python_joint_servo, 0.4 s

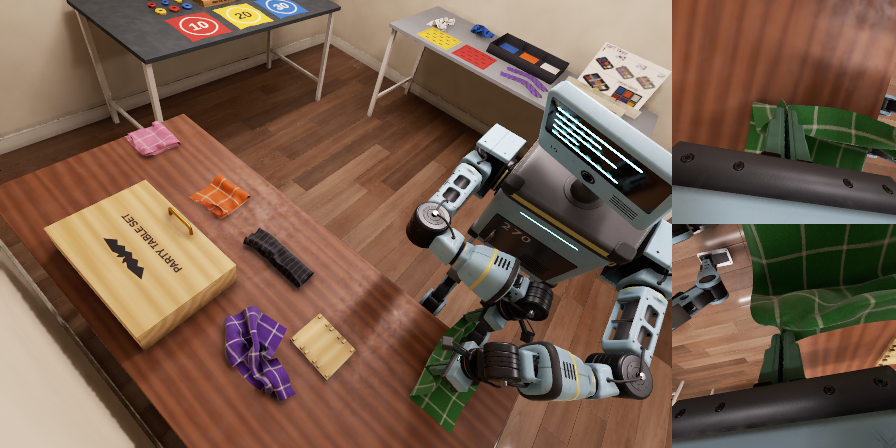R joints 112 5 -91 102 87 -109 7, 389 -10 123, 1 -33 -94, 100 1 0, 2. L joints 104 11 -73 68 83 -82 -35, 593 -12 123, 1 -33 -94, -100 -2 0, 2. Torso joints 403. Base. Camera 1092 -146 1005, -57 -30 -76, -64 74 19
right.servo_j([1.950, 0.084, -1.585, 1.782, 1.514, -1.902, 0.124])
right.gripper.move(0.002)
left.servo_j([1.808, 0.192, -1.277, 1.196, 1.453, -1.432, -0.607])
left.gripper.move(0.002)
torso.move(0.403)
base.move(0.000, 0.000, 0.000)

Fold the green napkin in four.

right.servo_j([1.953, 0.183, -1.588, 1.875, 1.514, -1.900, 0.120])
right.gripper.move(0.001)
left.servo_j([1.818, 0.094, -1.280, 1.104, 1.436, -1.424, -0.605])
left.gripper.move(0.004)
base.move(-0.001, 0.030, 0.003)
